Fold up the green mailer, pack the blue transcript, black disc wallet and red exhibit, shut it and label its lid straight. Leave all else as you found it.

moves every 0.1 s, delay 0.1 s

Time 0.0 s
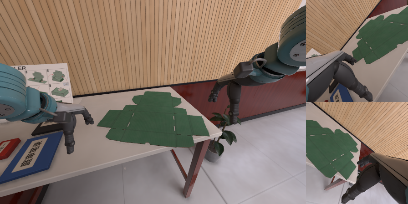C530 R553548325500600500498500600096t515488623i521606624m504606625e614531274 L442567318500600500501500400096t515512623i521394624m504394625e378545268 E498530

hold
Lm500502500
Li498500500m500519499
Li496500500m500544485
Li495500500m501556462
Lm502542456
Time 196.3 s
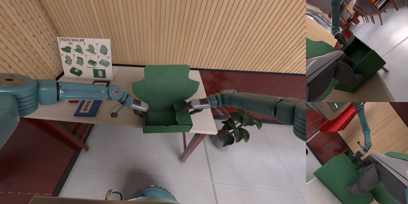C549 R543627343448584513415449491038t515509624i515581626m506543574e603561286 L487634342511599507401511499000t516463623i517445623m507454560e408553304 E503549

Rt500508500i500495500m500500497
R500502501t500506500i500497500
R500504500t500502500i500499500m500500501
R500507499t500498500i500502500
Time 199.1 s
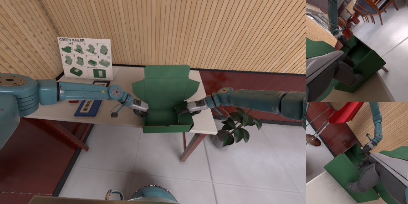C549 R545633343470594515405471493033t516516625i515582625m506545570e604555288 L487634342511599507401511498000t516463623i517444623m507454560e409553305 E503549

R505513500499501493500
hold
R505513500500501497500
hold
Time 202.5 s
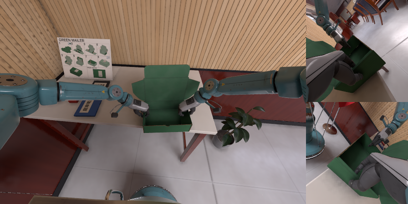C549 R545633343512599511401512499012t516524624i517558622m506544568e593538296 L487634342511599508401511498000t515462623i516445624m507454561e408553304 E503549

R496502500500500495500t500504499i500501500m500500499e494498503
R497502500500500495500t500501500i501493498m500500502
R498503500500500496500t500500499i501494498m500500502
R500503500500500495500t499503500i499504501m500500508
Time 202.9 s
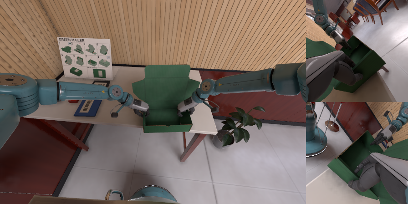C549 R545633343519598511402519500017t516522624i516564624m506544566e591537297 L487634342511599508401511498000t515462623i516445624m507454561e408553304 E503549

R501503501500500495500t501517497i500497500m500500505e494497502
R501503501500501495500t502523495i501490498m500501500e496501502
R502503501499501495500t502523494i502483495m500500497
R501503501500500496500t502521494i502484494m500500497
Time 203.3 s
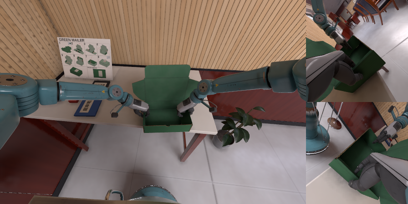C549 R546634343527596511404527501012t515526624i516563624m506544571e588535298 L487634342511599508401511498000t515462623i516445624m507454561e408553304 E503549

R500503500500500497500t502521494i502484494m500500497
Rt502519495i502487495m500500497
R500503501t502517495i502488496m500500497
Rt502515496i502490497m500500497
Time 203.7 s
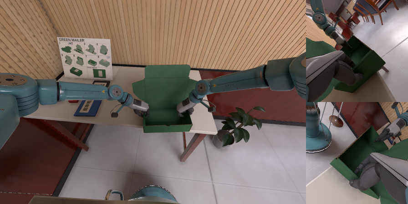C549 R546634343530595511405530501010t515528624i516561624m506544568e587534298 L487634342511599508401511498000t515462623i516445624m507454561e409553304 E503549

Rt502511498i501494499m500500497
Rt501508498i500496499
Rt501507499i500496499m500501498
Rt502519495i502485495m500501500e503504499
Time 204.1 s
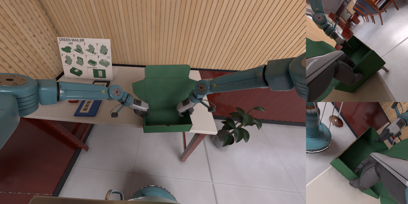C549 R546634343530595511405530501011t515527624i516562624m506544564e587534298 L487634342511599508401511498000t515462623i516445624m507454561e409553304 E503549

R501503501t504532487i505473487m500500501
R502502501t505539482i506467482m500500501
R502502501500500501500i506469483e506506498
Rt504537483i506469483m500501499e508508497
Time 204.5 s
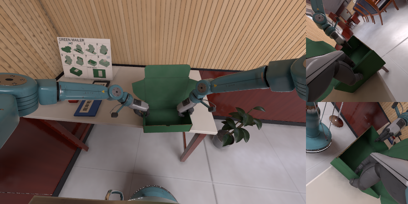C549 R547634343530595511405530501006t516531623i517558623m506544564e589536298 L487633342511599508401511498000t515462623i516445624m507454561e408553304 E503549

R501501500499500501500
hold
R501502501500500501500e505506498
R502501501500499505500
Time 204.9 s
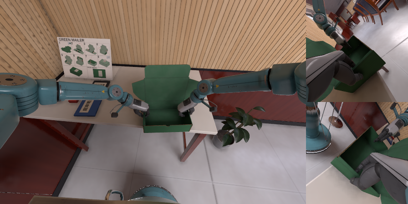C549 R547634343528595510404528501005t516532623i516558623m506545563e592538296 L487634342511599508401511498000t515462623i516445624m507454561e408553304 E503549

R503501501499498512500
R504501501499498516500
R504502501499498517500
R504502501499498517500i506468482
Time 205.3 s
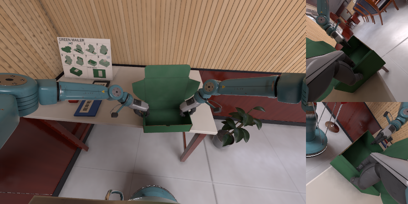C549 R547634343510599510401511499003t516534623i516558623m506545563e600547291 L487634342511599508401511498000t515462623i516445624m507454561e408553304 E503549

R504503501499499517500
R505504501499499517500
R505504501500498517500
R504505501500499510500
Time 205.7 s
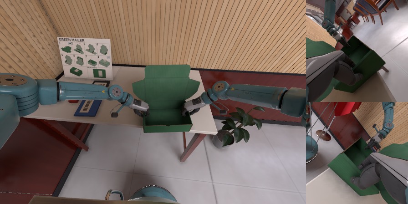C549 R548633343489599510401490497003t516534623i517557623m506546562e604555287 L487634342511599508401511498000t515462623i516445624m507454561e409553305 E503549

R502505501500501499500
R502505501500501495500
R502505501
hold
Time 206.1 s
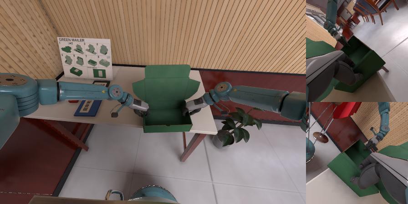C549 R548633343486598510401486496003t516534623i517557623m506547562e605556286 L487634342511599508401511498000t515462623i516445624m507454561e409553305 E503549

hold
R502507501500500500500t504529486i505473484
R502510501t503523491i504479489m500499500
R503513500499500499500t502518494i503483492
R503515500t501517494i502487494
